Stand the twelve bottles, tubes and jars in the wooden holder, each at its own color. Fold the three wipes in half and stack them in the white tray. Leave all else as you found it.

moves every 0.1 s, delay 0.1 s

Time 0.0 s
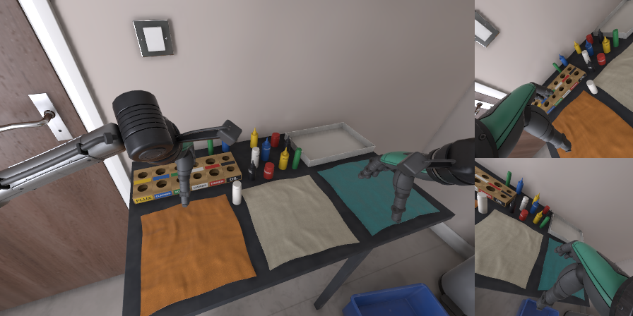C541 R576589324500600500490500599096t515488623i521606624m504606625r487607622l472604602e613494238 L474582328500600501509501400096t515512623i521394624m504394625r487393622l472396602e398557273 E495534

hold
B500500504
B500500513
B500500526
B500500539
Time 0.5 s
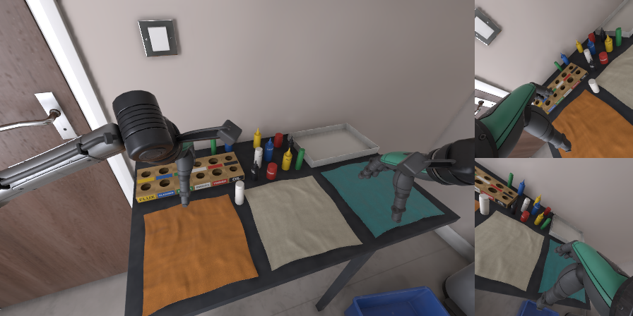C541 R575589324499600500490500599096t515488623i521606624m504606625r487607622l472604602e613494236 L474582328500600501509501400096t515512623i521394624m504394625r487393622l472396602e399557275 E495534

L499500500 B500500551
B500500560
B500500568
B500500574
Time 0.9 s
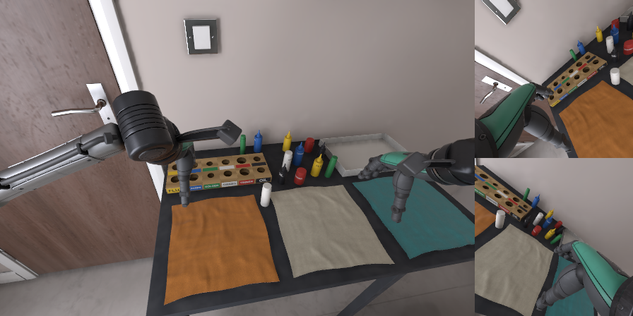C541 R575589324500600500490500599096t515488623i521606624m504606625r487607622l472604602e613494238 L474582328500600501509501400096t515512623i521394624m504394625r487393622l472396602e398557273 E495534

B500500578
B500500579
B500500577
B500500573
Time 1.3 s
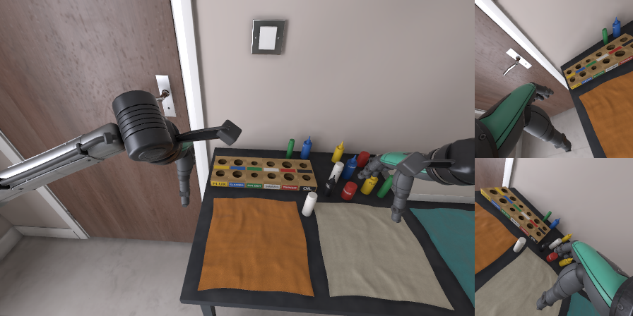C541 R576589324500600500490500599096t515488623i521606624m504606625r487607622l472604602e613494238 L474582328500600501509501400096t515512623i521394624m504394625r487393622l472396602e398557273 E495534

B500500567
B500500559
B500500548
B500500536
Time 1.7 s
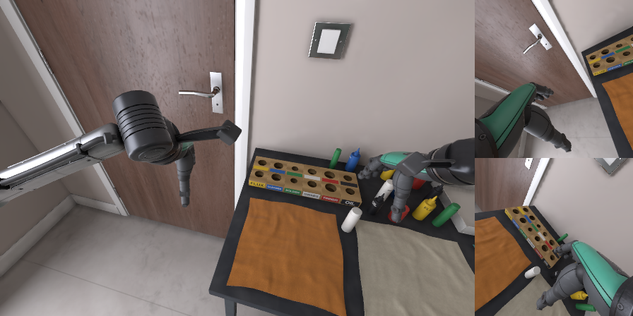C541 R576589324500600500490500599096t515488623i521606624m504606625r487607622l472604602e614494236 L474582328500600501509501400096t515512623i521394624m504394625r487393622l472396602e399557274 E495534

B500500524
B500500511
hold
hold
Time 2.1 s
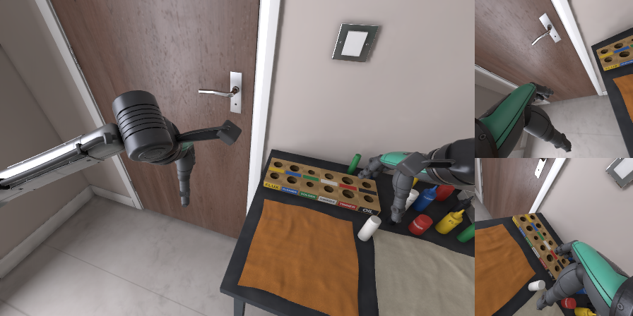C541 R576589324500600500490500599096t515488623i521606624m504606625r487607622l472604602e613494238 L474582328500600501509501400096t515512623i521394624m504394625r487393622l472396602e398557273 E495534

B500500500 E493500
E471501
E439502
E405503
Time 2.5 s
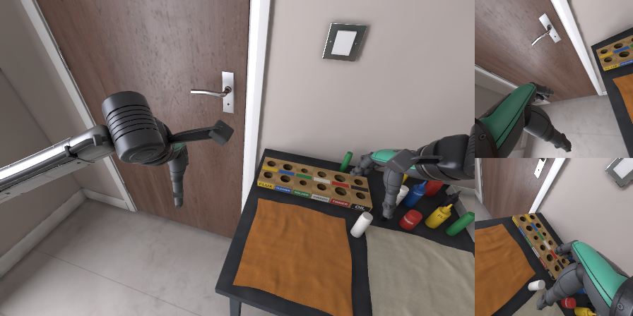C541 R566589331500600500481500598096t515488623i521606624m504606625r487607622l472604602e612494249 L464582325500600501518501402096t515512623i521394624m504394625r487393622l472396602e394557263 E489534

E381504
E373504
E383503
E410502
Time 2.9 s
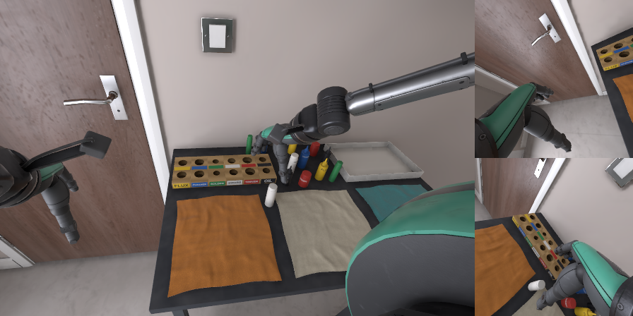C540 R507590350500600500436500577096t515488623i521606624m504606625r487607622l472604602e587495301 L421582297499600501563501423096t515512623i521394624m504394625r487393622l472396602e389558209 E460535

hold
hold
hold
hold
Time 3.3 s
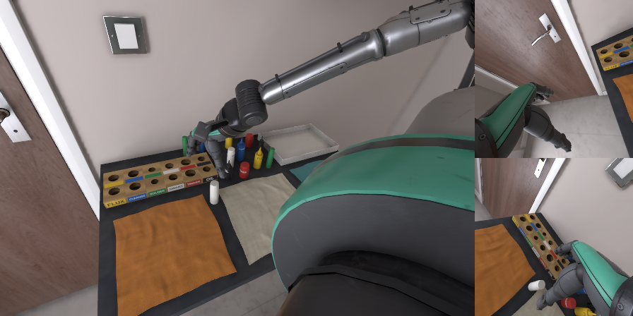C540 R485590350500600500423500564096t515488623i521606624m504606625r487607622l472604602e572495315 L409582282499600501576501435096t515512623i521394624m504394625r487393622l472396602e394558189 E450535

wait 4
Rr500497501
Ri501500500m501500500r500476499l501488505
Ri502500500m502500500r501442481l505457504
Ri502500500r502440455l507438480
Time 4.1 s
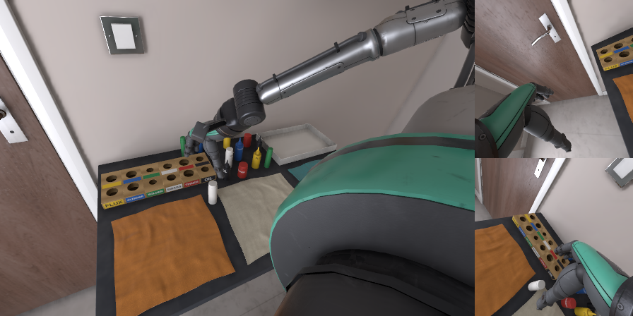C539 R484590350500600500423500564096t515488623i522605624m505606625r487577620l474587608e572495316 L409582281499600501576501435096t515512623i521394624m504394625r487393622l472396602e394558189 E450535

Rr503463450l505451456
Rl503478458
Rl501498478
Rl500501492
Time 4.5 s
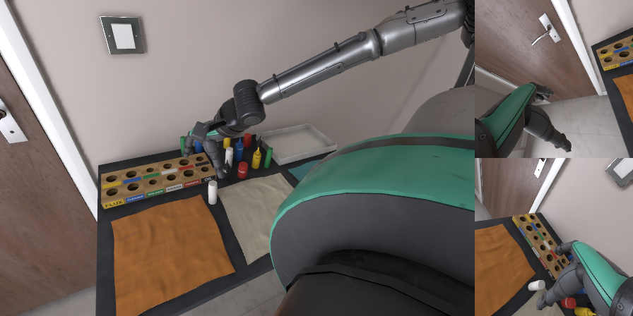C539 R484590350500600500423500564096t515488623i523606624m506606625r490540570l479538564e572495316 L409582281499600501576501435096t515512623i521394624m504394625r487393622l472396602e394558189 E450535

Rt500503501i500493501m500496500r500500496l500501496
R500501500t500509501i500488501m500491500
R501502500t500511501i501486501m500488500
R502504501500501500500t500511500i501488500m500488500
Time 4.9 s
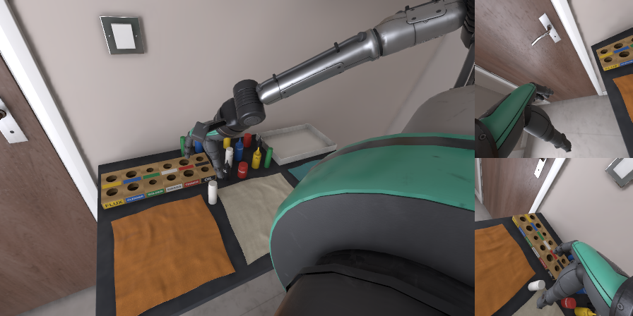C539 R484590350500600500423500564085t515496624i523594626m506598625r490540566l479539560e572495316 L409582281499600501576501435096t515512623i521394624m504394625r487393622l472396602e394558189 E450535

R503506501t500511500i500489500m500488500
R504508501500502500500t500512500i500489500m500488500
R504509501500502500500t500514500i500496500m501488500
R505511502500502500500i500495500m501495500
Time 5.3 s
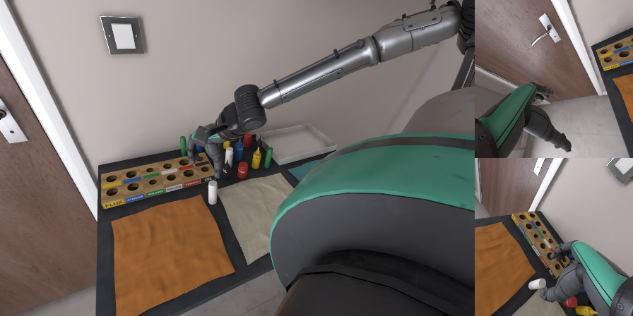C539 R486594351500600500424500565057t515510624i524581626m506583625r490540566l479539560e573498317 L409582281499600501576501435096t515512623i521394624m504394625r487393622l472396602e394558189 E450535

R506514503500503500500t500504500i500496500m500495500
R506514503500503500500t500499500i500499500m500499500
R506514502500502499500t500507499i500496499m500494499r500501499l500500499
R505512502501502499500t500502500i500499500m500498500r500501500
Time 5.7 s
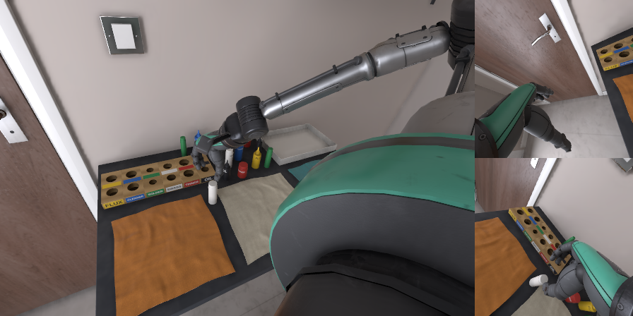C540 R488599352500600499427500568050t515514624i524578626m506579625r490540566l479539560e575503319 L409582281499600501576501435096t515512623i521394624m504394625r487393622l472396602e394558189 E450535

R505510501501502500500t500507499i500495499m500496499r500500499
R504507501500502500500t500498500i500501500m500501500r500500501
R503506501l500500501
R502504501500501500500
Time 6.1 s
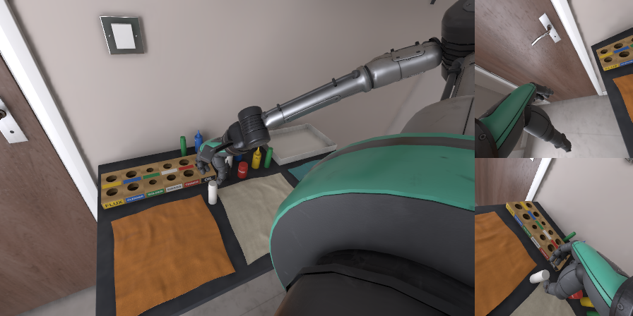C539 R490603352500600500428500570042t515519624i524576625m506576625r490540566l478539559e576506321 L409582281499600501576501435096t515512623i521394624m504394625r487393622l472396602e394558189 E450535

R501502500
hold
hold
R500503500
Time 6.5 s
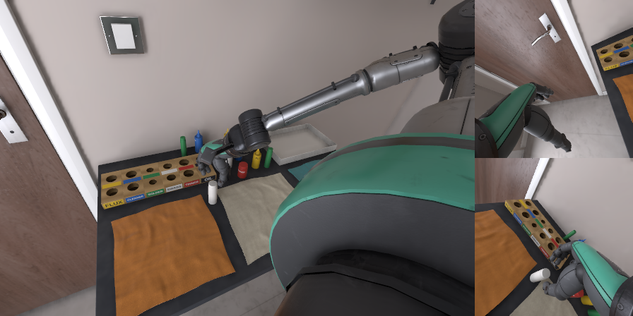C539 R490604352500600500429500570045t515517624i524577625m506577625r490540567l478539560e576507321 L409582281499600501576501435096t515512623i521394624m504394625r487393622l472396602e394558189 E450535

R500506500l501500500
R500512500
R501516500
R501518499
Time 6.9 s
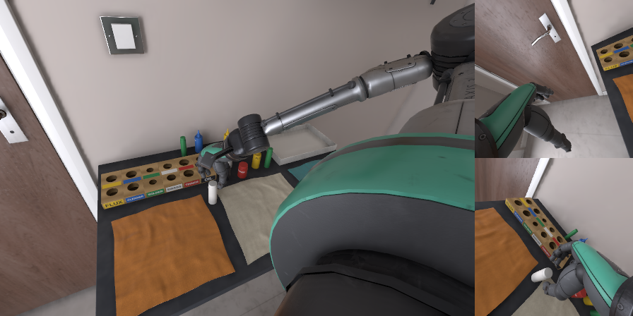C540 R490609353500600500429500570046t515517624i524577625m506577625r490540567l479539560e577512323 L409582281499600501576501435096t515512623i521394624m504394625r487393622l472396602e394558189 E450535

R500517499
R500514499
R500509500
R500504500
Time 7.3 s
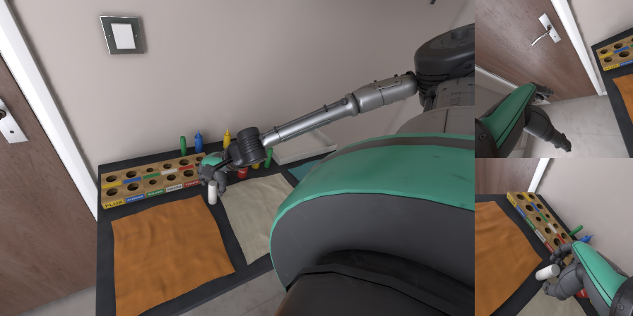C540 R490614352500600500429500570046t515517624i524577625m506577625r490540567l479539560e577518324 L409582281499600501576501435096t515512623i521394624m504394625r487393622l472396602e394558189 E450535

R500501500
hold
R500499500
hold
hold
hold
R500499500
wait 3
